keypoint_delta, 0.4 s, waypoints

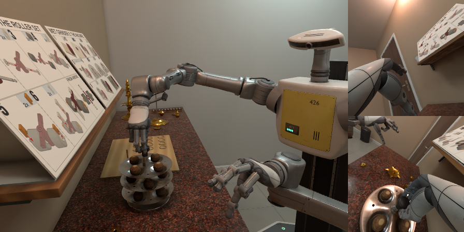R -126 343 825, 0 100 0, -14 0 -99, 32, tips 14 26 135, 26 75 136, 6 74 136, -11 43 72. L 89 322 464, -76 46 -45, 27 87 42, 104, tips 9 10 133, 25 -111 135, 7 -113 136, -11 -44 71. Base. Camera 558, -1 27 96, 100 5 0

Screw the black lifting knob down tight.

R501500501518499475485500526t501514496i499491497m500493497r500500498 L501499500500501500500501501t500500500i501498499m500501500r500500500 B500500500
